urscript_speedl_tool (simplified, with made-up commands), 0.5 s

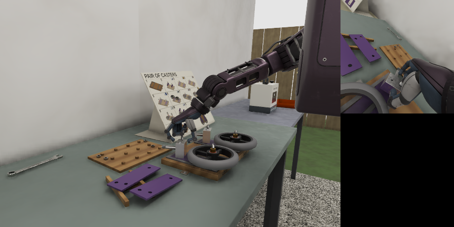R 36 243 703, -3 99 -17, -96 1 27, 24, tips 13 13 91, 14 65 91, 5 35 58, -8 35 51, -18 34 46. Base. Camera 307, 0 21 98, 100 -1 0

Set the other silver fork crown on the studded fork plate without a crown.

speedl(in_tool([0.003, 0.000, -0.017, 0.00, 0.00, 0.00]), a=5)
rq_move(178)
set_thumb([0.001, 0.003, -0.001])
set_index([0.000, 0.000, 0.000])
set_middle([0.001, 0.003, 0.011])
set_ring([0.000, -0.001, 0.006])
set_little([0.001, 0.001, 0.005])
set_base([0.000, 0.000, 0.000])
